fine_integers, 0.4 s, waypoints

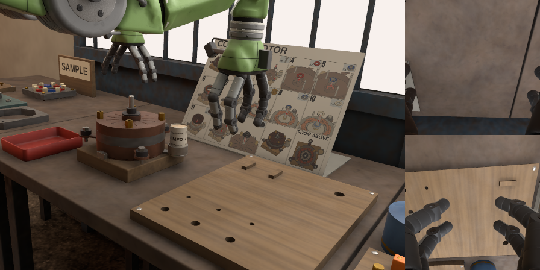R 525 -150 123, 0 0 -100, 96 27 0, 60, tips 18 -38 146, 18 38 147, -18 38 147, -18 -38 147. L 522 357 125, 0 0 -100, -31 95 0, 126, tips 19 86 139, 18 -86 139, -18 -86 139, -18 86 139. Base. Camera 81 -681 307, 54 79 -30, 83 -55 6
52531,-15038,12305,-18905,-25024,0,5960,1801,-3768,14632,1842,3792,14665,-1842,3796,14665,-1842,-3775,14677,52209,35741,12515,-4964,30990,-61,12610,1879,8613,13918,1842,-8615,13908,-1842,-8607,13924,-1842,8607,13897,0,0,0

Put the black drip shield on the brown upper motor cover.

done
